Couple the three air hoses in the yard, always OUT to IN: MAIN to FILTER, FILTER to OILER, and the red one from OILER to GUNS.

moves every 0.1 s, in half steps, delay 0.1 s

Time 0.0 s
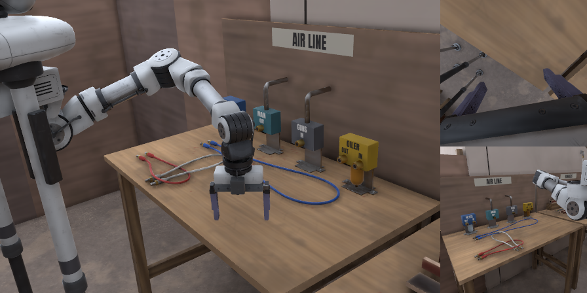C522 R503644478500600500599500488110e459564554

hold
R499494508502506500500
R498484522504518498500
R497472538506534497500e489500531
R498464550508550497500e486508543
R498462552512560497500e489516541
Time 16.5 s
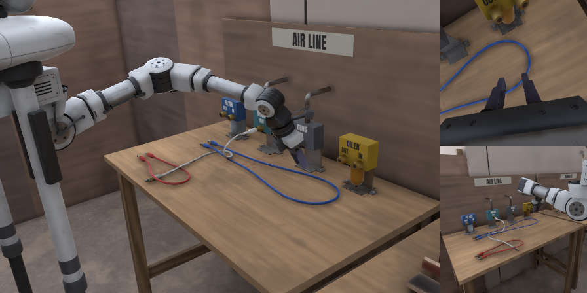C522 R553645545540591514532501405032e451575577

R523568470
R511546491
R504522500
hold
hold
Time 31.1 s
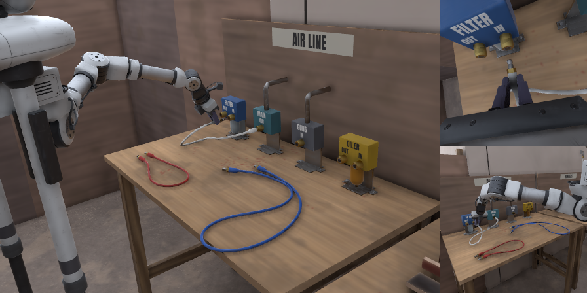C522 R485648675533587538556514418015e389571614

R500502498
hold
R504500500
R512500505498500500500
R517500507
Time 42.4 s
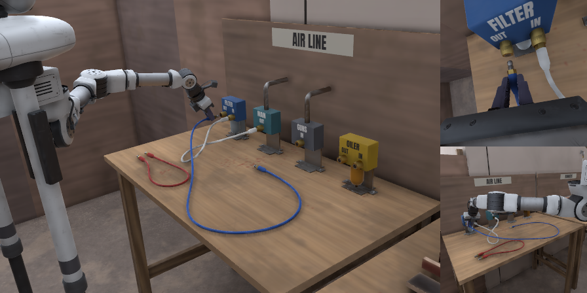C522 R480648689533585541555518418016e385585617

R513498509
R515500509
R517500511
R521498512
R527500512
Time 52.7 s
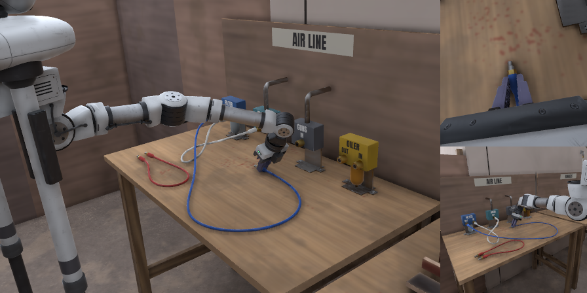C522 R524672605469585543580500560015e455600574

R496428498502510498500
R494398496504522496500
R493380493506534495500
R497382484507542493500
R520410452507548491500
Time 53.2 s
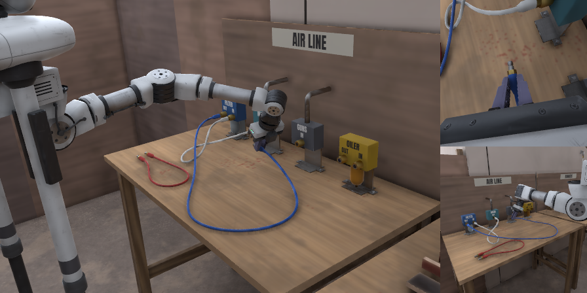C522 R523648604481584551590494542015e448584584

R543444415507552489500
R555480394505556486500
R559502391503560484500
R559512393500560482500
R559516393495560484500
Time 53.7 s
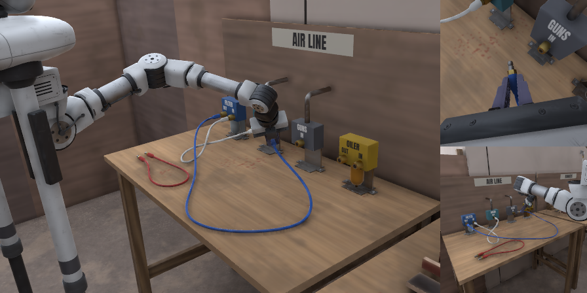C522 R535639580520581555598481492015e444572585

R561518391493562483500e506508497
R562518389491562483500
R562516389489558485500
R565518391489556489500
R576518402489552491500
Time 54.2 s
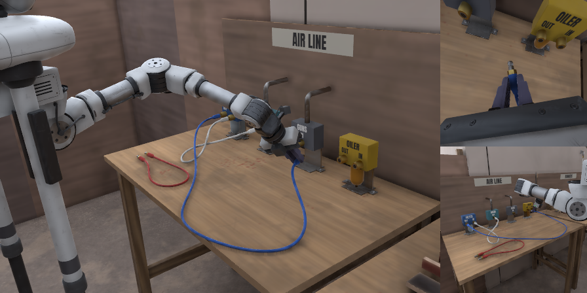C522 R550643553553579531579467448015e446575584

R587520417487546493500
R596518454489536493500
R597516490492526495500
R573512514494514498500
R544506520
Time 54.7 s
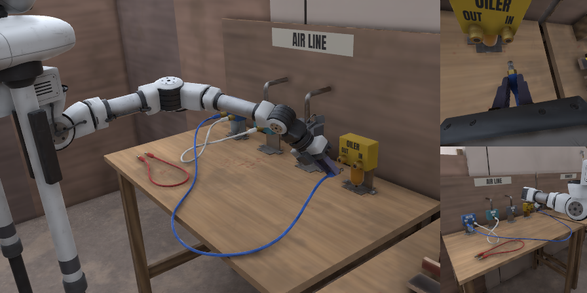C522 R575647536564577500551457426015e455588574

R521502516
hold
hold
hold
hold
R507500507
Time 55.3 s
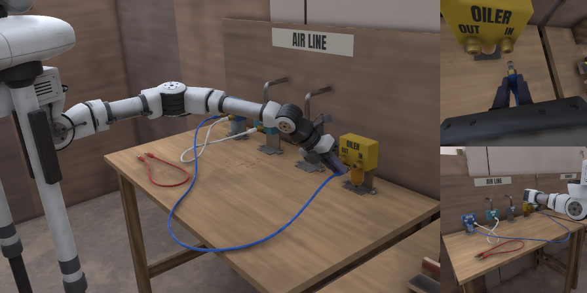C522 R579648539565576499551456426015e457591571

R513500511500500502500
R515500509
R513500509
R513500509
R513500509
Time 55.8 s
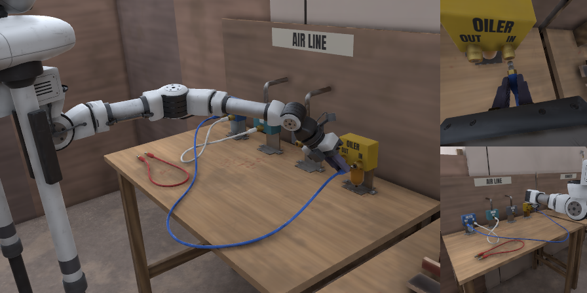C522 R582648541564577499551456426015e459592568

R515500511
R519500516
R521498518
R522500522
R524498524
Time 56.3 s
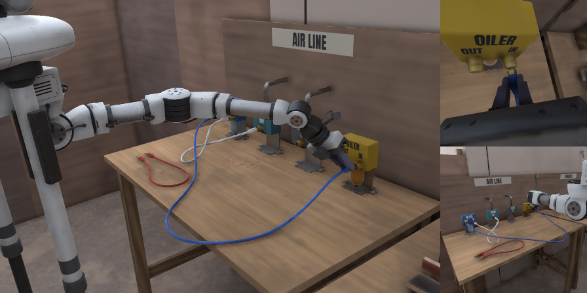C522 R586648544563578498551456426015e461594563

R526500528
R522498526
R520498524
R511498515
R503498508
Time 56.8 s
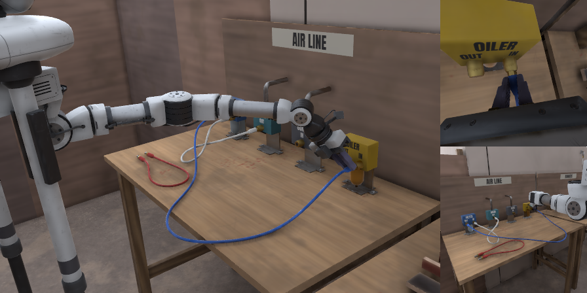C522 R587648544562579497551457426015e462596559

R498498502
R494498498
R492498497
hold
hold
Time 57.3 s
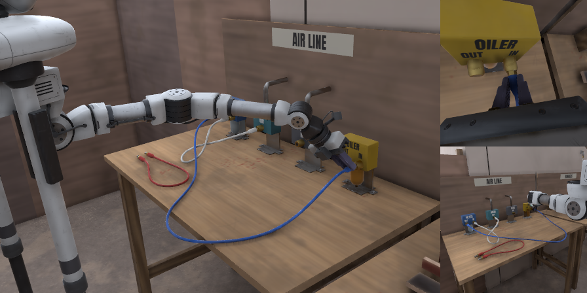C522 R587648544564576499551456426015e461595563

R496498500500500502517
R498496502
R500498504
R500498502
hold
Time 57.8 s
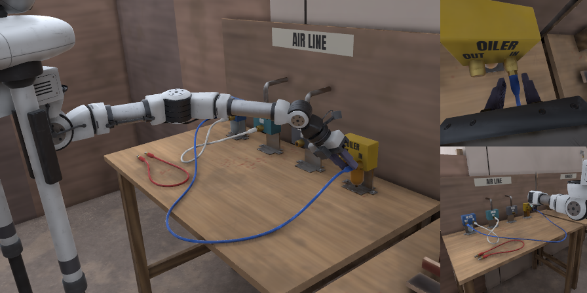C522 R587648545564577499551456426032e461595562

hold
hold
hold
R488486501
R472472504
R442456517496496500500
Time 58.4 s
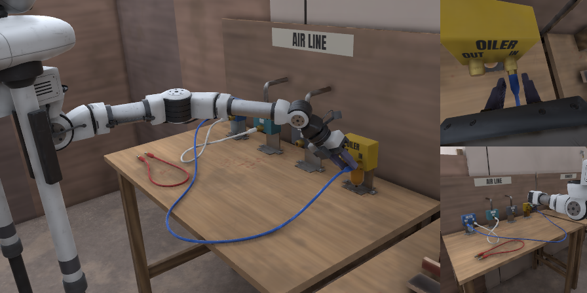C522 R587648545564577499551456426032e461594564

R415454531492490499500e435446601
R395470551490486501500e419446608
R388490563488484501500e411466603
R390502571492478501500e410474589
R389508575498472504500e416468569
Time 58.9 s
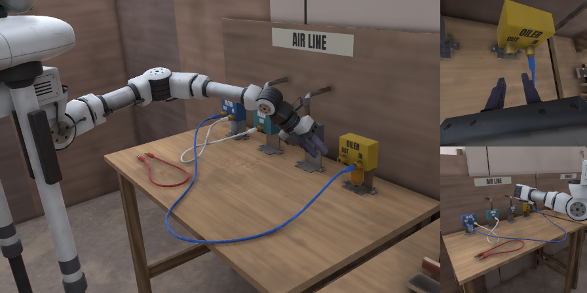C522 R564638555564576500557451434032e443582589

R389510575504468504500
R389510575506466504500
R389510575507464507500
R389512577507460509500e438466527
R391510575509458511500e444464519
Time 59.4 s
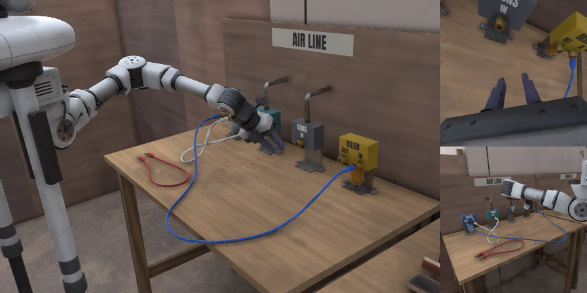C522 R537640572560578518574454450032e422574604

R391510575509458511500e447468516
R389510575509456513500e449474514
R389510577507456515500e448496518
R389510577505456516500e448512522
R387512577505456516500
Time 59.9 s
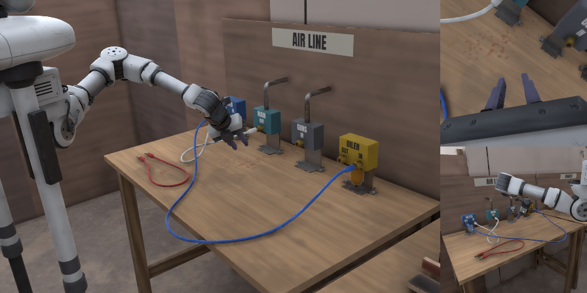C522 R504643594538580545592466483032e407568609

R387510575503456516500
R389510573500456518500
R389510575498456518500
R389510575497458516500
R387510575497460516500
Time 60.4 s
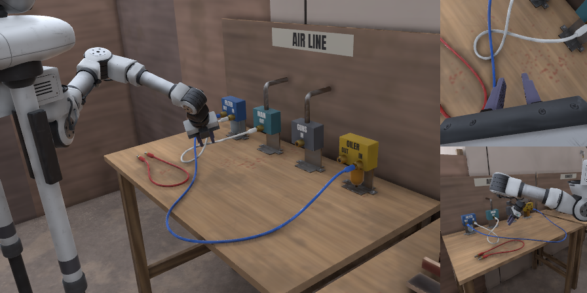C522 R478645612509583555596479516032e392567612

R389508573495462514500
R392508571493466511500e434492498
R389510573493468511500
R389516573493470509500
R394522571493474507500
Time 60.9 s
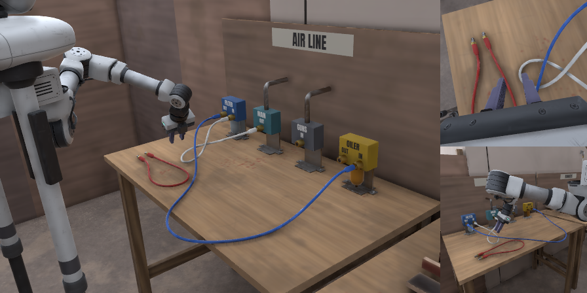C522 R445648634478585548585493552032e374566613

R402536566494478505500
R417548559496484504500
R446548540498492502500
R474540520
R493522507
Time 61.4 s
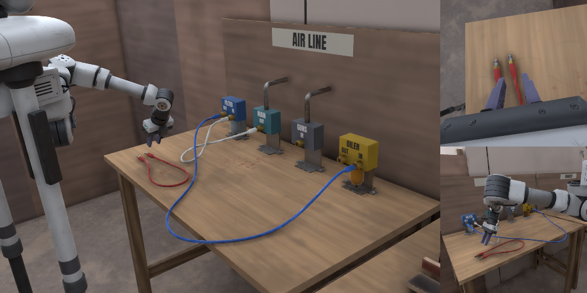C522 R421658649466586538575500566032e360571613

hold
hold
hold
R493516507500498502500
R485532513
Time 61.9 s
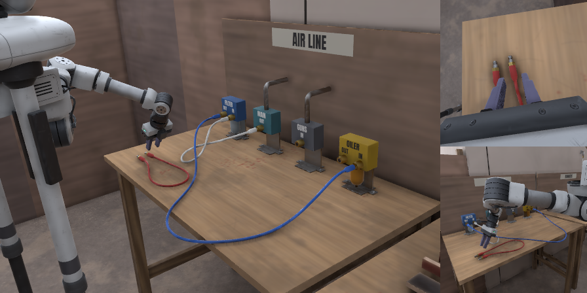C522 R420661651466586538575500566032e360573613

R480542518
R480542520
R487534515
R493520509
R498510504
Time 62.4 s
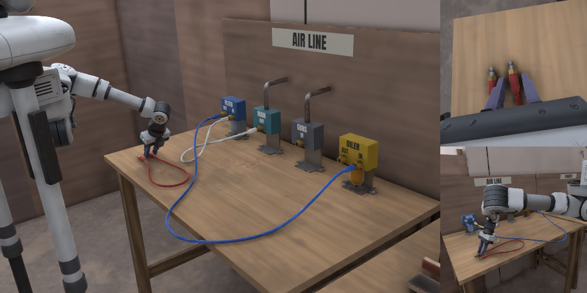C522 R416671655465586538574501567032e359578614

hold
hold
R500498500500500500469
hold
hold
hold
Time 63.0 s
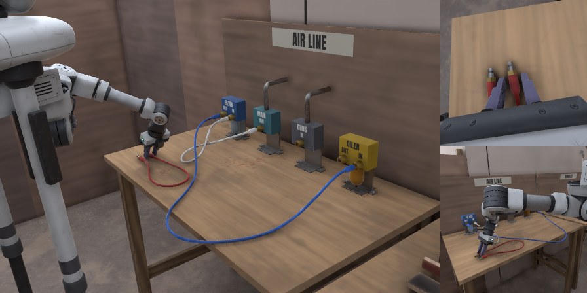C522 R415672655465586538574500567031e359579614

hold
hold
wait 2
R506484495
R517466487
R536438473500508500500
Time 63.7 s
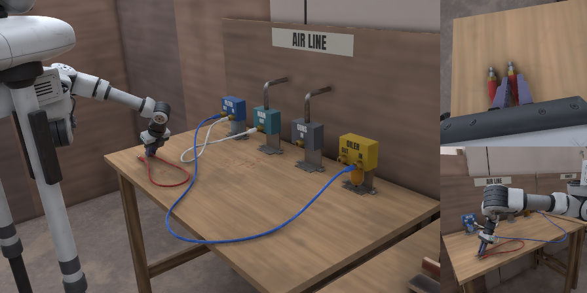C522 R417670655465586538574500567016e359578614

R556420457502514500500
R575422442502520498500
R586436433502524498500
R595454426500528498500
R597466420500530498500
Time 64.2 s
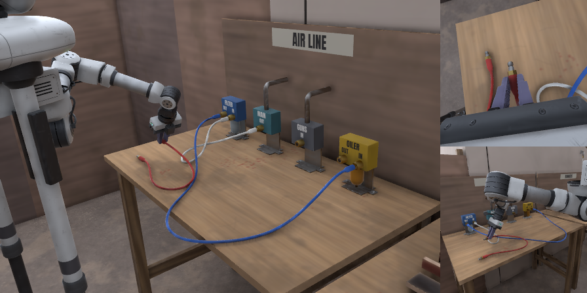C522 R435651640473585545584498553016e365568613

R599474418502534496500e555516509
R599476418502534496500e557522509
R599478420500536496500
R601478418500538496500
R601478418501540494500
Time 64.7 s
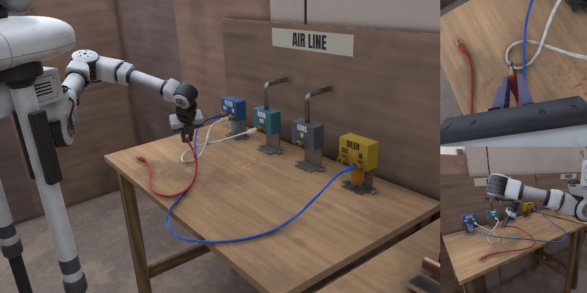C522 R461644619492585552597495524016e382569614

R601478418501540494500
R599482418501540494500
R599486418501542494500
R601490416498542496500
R601492416498542496500
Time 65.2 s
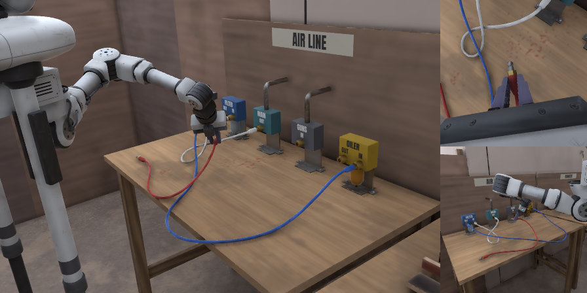C522 R489639596515585551599490486016e402568610

R601496416499542494500
R601500416499540494500
R601502416498538496500
R601504416496538496500
R601504416496538496500
